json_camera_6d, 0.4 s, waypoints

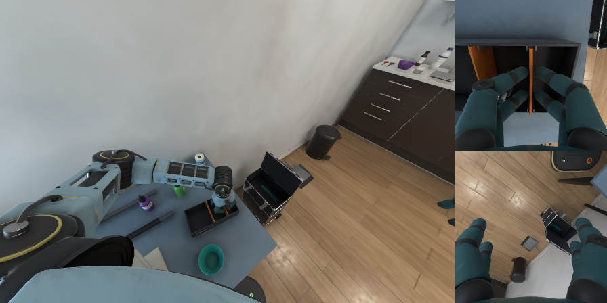R 509 136 286, 0 67 74, -95 -23 21, 112, tips 19 -66 131, 19 66 131, -19 66 131, -19 -66 131. L -18 237 662, 0 66 75, 90 -33 29, 9, tips 19 13 132, 19 -12 131, -19 -12 131, -19 13 131. Base. Head 18 48. Camera 1499, 0 -67 -74
{"right": {"position": [0.509, 0.136, 0.286], "rotation": [-0.307, 0.708, -0.636, -0.952, -0.229, 0.205], "gripper": 0.112, "thumb": [0.019, -0.066, 0.131], "index": [0.019, 0.066, 0.131], "middle": [-0.019, 0.066, 0.131], "ring": [-0.019, -0.066, 0.131]}, "left": {"position": [-0.018, 0.237, 0.662], "rotation": [-0.438, -0.676, 0.593, 0.899, -0.326, 0.293], "gripper": 0.009, "thumb": [0.019, 0.013, 0.132], "index": [0.019, -0.012, 0.131], "middle": [-0.019, -0.012, 0.131], "ring": [-0.019, 0.013, 0.131]}, "base": [0.000, 0.000, 0.000], "head": [0.312, 0.839]}

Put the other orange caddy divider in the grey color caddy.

{"right": {"position": [0.509, 0.136, 0.286], "rotation": [-0.308, 0.708, -0.636, -0.952, -0.229, 0.205], "gripper": 0.112, "thumb": [0.019, -0.066, 0.131], "index": [0.019, 0.066, 0.131], "middle": [-0.019, 0.066, 0.131], "ring": [-0.019, -0.066, 0.131]}, "left": {"position": [-0.020, 0.207, 0.635], "rotation": [-0.414, -0.684, 0.601, 0.910, -0.307, 0.278], "gripper": 0.038, "thumb": [0.019, 0.030, 0.132], "index": [0.019, -0.036, 0.131], "middle": [-0.019, -0.030, 0.131], "ring": [-0.019, 0.030, 0.131]}, "base": [0.000, 0.000, 0.000], "head": [0.311, 0.839]}
